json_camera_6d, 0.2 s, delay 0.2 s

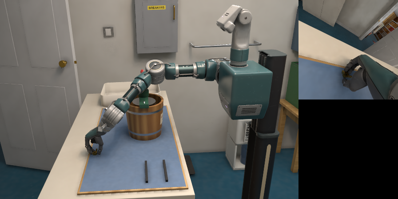R -255 244 1306, 2 93 38, -95 -10 30, 21, tips 15 27 124, 24 62 126, 6 62 125, -10 41 66, -22 39 60. Base. Camera 729, -3 -93 -37
{"arm": {"position": [-0.255, 0.244, 1.306], "rotation": [-0.314, 0.365, -0.876, -0.949, -0.098, 0.300], "gripper": 0.021, "thumb": [0.015, 0.027, 0.124], "index": [0.024, 0.062, 0.126], "middle": [0.006, 0.062, 0.125], "ring": [-0.010, 0.041, 0.066], "little": [-0.022, 0.039, 0.060]}, "base": [0.000, 0.000, 0.000]}

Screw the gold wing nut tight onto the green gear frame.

{"arm": {"position": [-0.255, 0.244, 1.306], "rotation": [-0.315, 0.365, -0.876, -0.949, -0.098, 0.300], "gripper": 0.006, "thumb": [0.015, 0.034, 0.124], "index": [0.024, 0.053, 0.126], "middle": [0.006, 0.054, 0.125], "ring": [-0.010, 0.041, 0.065], "little": [-0.021, 0.039, 0.060]}, "base": [0.000, 0.000, 0.000]}
